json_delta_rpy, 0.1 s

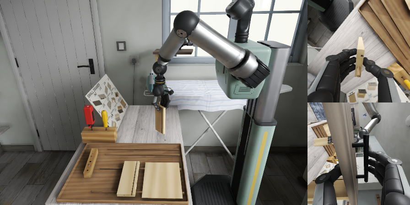R 377 -342 457, 28 96 -1, 2 1 100, 47, tips 0 -35 145, 23 30 146, 0 30 146, -23 30 146. L 465 27 188, -1 1 -100, 75 66 0, 10, tips 0 15 144, 23 -12 147, 0 -12 146, -23 -13 146. Base. Camera 453 1106 725, 4 -91 -42, -100 -4 -2

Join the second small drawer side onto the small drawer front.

{"right": {"grip": 0.26}, "left": {"position": {"x": -5.0, "y": 1.6, "z": -0.5}, "rotation": {"roll": 0.0, "pitch": 0.0, "yaw": -4.0}, "grip": 0.00}}
